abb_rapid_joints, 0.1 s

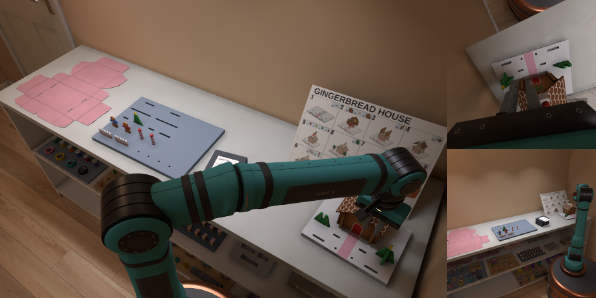R joints 61 -3 105 0 78 -33, 329 -493 148, 0 0 -100, 47 88 0, 18. Camera -227 -277 959, 66 21 -72, 25 -97 -5
MoveAbsJ [61.4,-3.3,104.5,0.0,78.4,-33.1], vmax, fine, tool0;
g_MoveTo 17.8;

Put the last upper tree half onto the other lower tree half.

MoveAbsJ [55.6,-9.3,109.7,0.2,79.4,-20.3], vmax, fine, tool0;
g_MoveTo 20.1;
